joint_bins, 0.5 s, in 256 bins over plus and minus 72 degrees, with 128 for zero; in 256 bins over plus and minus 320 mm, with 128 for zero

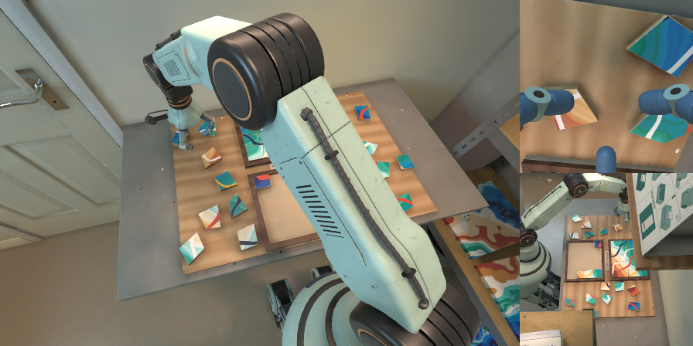R joints -27 45 72 -5 56 52, 533 284 83, 0 0 -100, 93 -38 0, 57, tips 0 -37 138, 32 18 137, -32 18 138. Torso joints 273. Base. Camera 37 194 685, 47 -11 -87, -23 -97 0

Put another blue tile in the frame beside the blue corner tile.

127 134 118 128 131 129 102 128 128 128 128 128 128 128 128 128 128 128 128 128
